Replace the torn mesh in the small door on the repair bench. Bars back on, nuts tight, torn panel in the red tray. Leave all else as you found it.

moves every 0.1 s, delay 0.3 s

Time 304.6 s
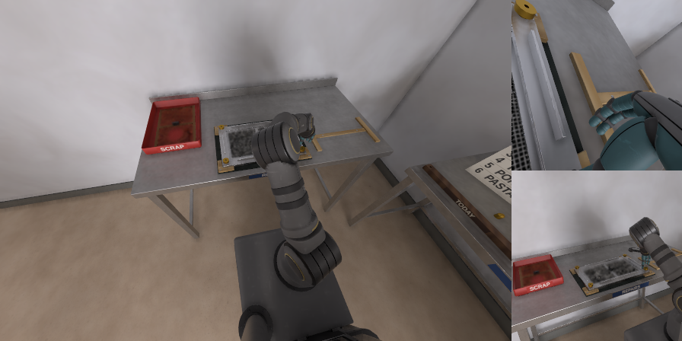C555 R566650398500600500571500570057t521500604i520569605m506569605e518569315 E488554

R495501481t488501500
R485502484t489496500
R474502486t490491501
R469502489t495487501
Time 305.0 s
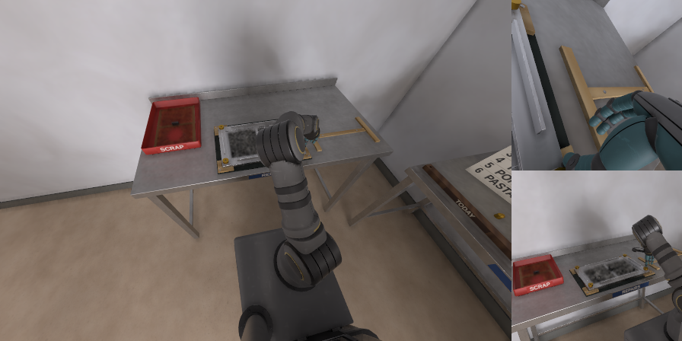C555 R569650394500600501572500570038t520519604i520569605m506569605e518566312 E488554

R474502493t499485501
R485501497t504487501
Rt505497500
Rt505501500
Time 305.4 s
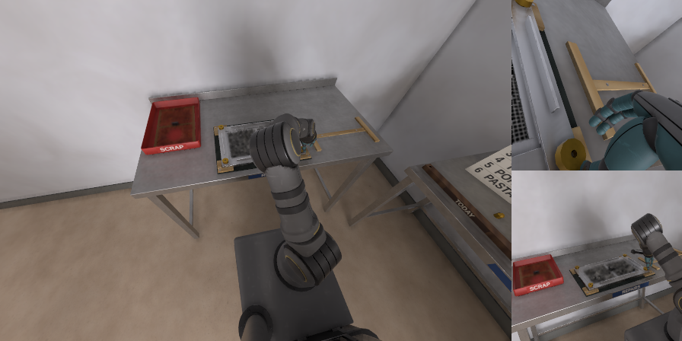C555 R561650390500600500571500570044t506513604i520569605m506569605e513565308 E488554

hold
Ri500499500m499499500
R500501500500489500500t501506500i500495500m499495500
R500501500499474501500
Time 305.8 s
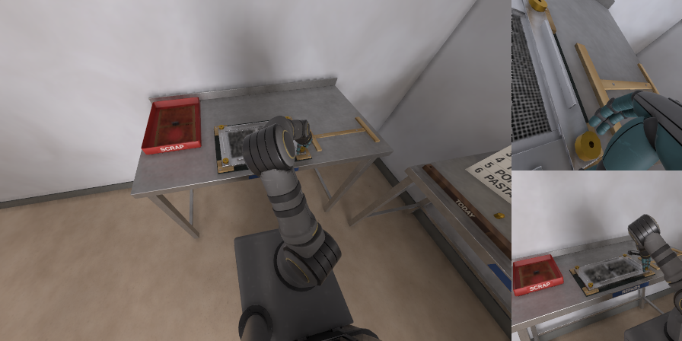C555 R559651389500600500571500570049t512507604i520569605m506569605e512565307 E488554

R501501500500460501500i500495500m500495500
R501499500500455501500t500505500i500495500m500495500e577473488
R500499500501455500500m500495500
R499499500501457500500t500504500i500496500m500495500e566492489
